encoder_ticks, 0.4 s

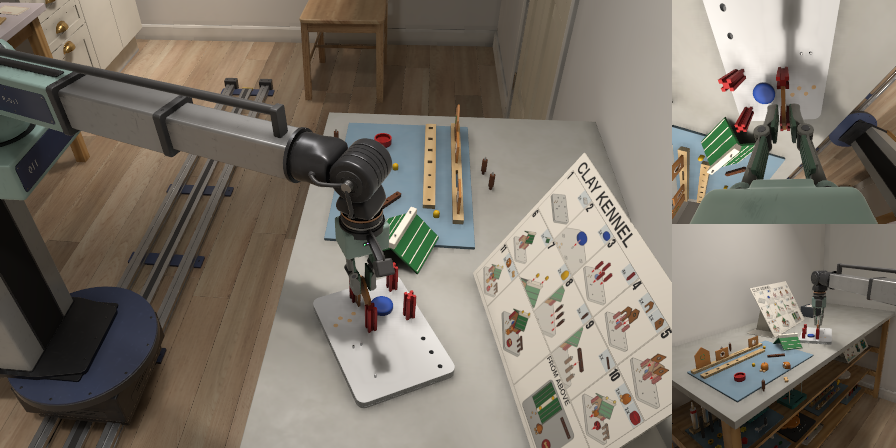R joints 22 93 215 210 0 -93 41, 870 -329 98, 0 0 -100, -89 -46 0, 14. Torso joints 615. Camera 936 -1012 826, -12 74 -66, 99 12 -4
2297,3102,215,210,2049,994,2514,14,615

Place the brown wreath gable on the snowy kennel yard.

2289,3132,216,211,2049,965,2527,14,615
